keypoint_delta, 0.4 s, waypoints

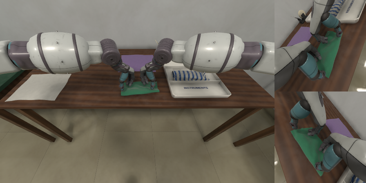R 72 476 479, 13 97 -21, -53 24 81, 50, tips 21 23 153, 30 94 155, 6 93 154. L -71 472 464, -14 97 -20, -53 -25 -81, 50, tips 21 -23 153, 30 -93 154, 6 -93 155. Base. Head 0 49. Camera 1321, 0 75 66, 100 0 0

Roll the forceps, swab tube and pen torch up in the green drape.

R525490485498501504502499496t500500500i500500500m500500500 L475490485498499496502501504t500500500i500500500m500499500 B501500500 E500500
